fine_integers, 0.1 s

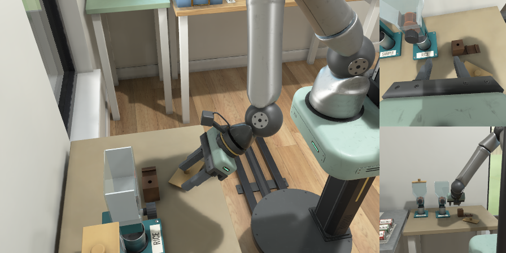R 514 205 133, 73 -3 -68, -5 -100 -1, 50. Camera 589 720 752, -12 -73 -67, -98 17 -1
51420,20489,13262,28703,-839,12472,4998

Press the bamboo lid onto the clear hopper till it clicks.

49272,16170,11696,29213,-1341,10749,4998
